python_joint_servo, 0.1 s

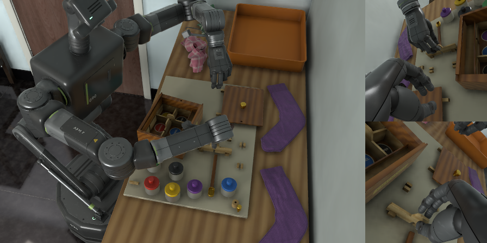R joints 97 6 -83 60 115 -74 -60, 539 88 65, 0 0 -100, -35 94 0, 11, tips 15 34 124, 23 61 125, 6 59 126, -10 41 66, -21 39 59. L joints 87 76 -53 122 98 -74 2, 431 263 162, 0 0 -100, -71 70 0, 16, tips 15 -32 124, 24 -63 125, 6 -62 125, -10 -40 66, -21 -39 59. Torso joints 168. Camera 867 -646 1074, -35 56 -75, 85 53 0
right.servo_j([1.701, 0.102, -1.447, 1.040, 2.013, -1.299, -1.053])
right.gripper.move(0.011)
right.move_thumb(0.015, 0.034, 0.124)
right.move_index(0.023, 0.061, 0.125)
right.move_middle(0.006, 0.059, 0.126)
right.move_ring(-0.010, 0.041, 0.066)
right.move_little(-0.021, 0.039, 0.059)
left.servo_j([1.511, 1.324, -0.930, 2.129, 1.714, -1.295, 0.033])
left.gripper.move(0.016)
left.move_thumb(0.015, -0.032, 0.124)
left.move_index(0.024, -0.063, 0.125)
left.move_middle(0.006, -0.062, 0.125)
left.move_ring(-0.010, -0.040, 0.066)
left.move_little(-0.021, -0.039, 0.059)
torso.move(0.168)

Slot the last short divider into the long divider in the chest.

right.servo_j([1.695, 0.100, -1.448, 1.037, 2.009, -1.296, -1.056])
right.gripper.move(0.003)
right.move_thumb(0.015, 0.038, 0.124)
right.move_index(0.023, 0.058, 0.125)
right.move_middle(0.006, 0.053, 0.126)
left.move_ring(-0.010, -0.040, 0.065)
